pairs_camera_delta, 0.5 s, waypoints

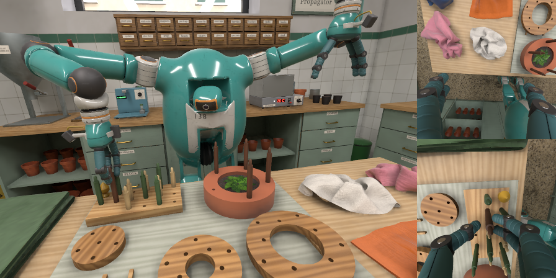R -261 96 523, 5 94 33, -19 -32 93, 20, tips 0 -19 145, 12 18 147, -12 18 147. L 380 -196 579, 5 95 30, -98 10 -16, 126, tips 0 75 145, 12 -74 147, -12 -74 147. Base. Camera 1160, -4 -95 -30

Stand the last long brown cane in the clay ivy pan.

R: position x=+0 y=+1 z=+0 rotation rx=-0.1 ry=+0.0 rz=+0.0 grip=-10 thumb thumb_x=+0 thumb_y=+4 thumb_z=+0 index index_x=+0 index_y=-5 index_z=+0 middle middle_x=+0 middle_y=-5 middle_z=+0 | L: position x=+0 y=+0 z=+0 | base forward=+0 left=+0 turn_left=+0.0
